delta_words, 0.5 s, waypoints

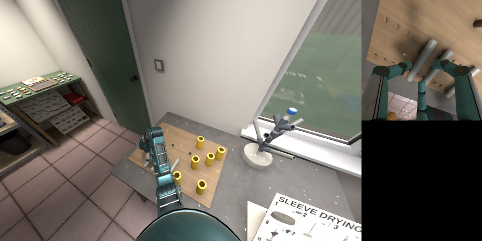R -183 664 404, 0 100 0, 88 -1 -48, 53, tips 0 -33 153, 31 18 152, -30 18 152. Base. Head 8 43. Camera 731, 0 68 73, 100 0 0

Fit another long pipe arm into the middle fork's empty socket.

R right 1 down 39 tipaway 1 cw 1 tipleft 1 close 1i500500500m500500500 B500500500 E500500
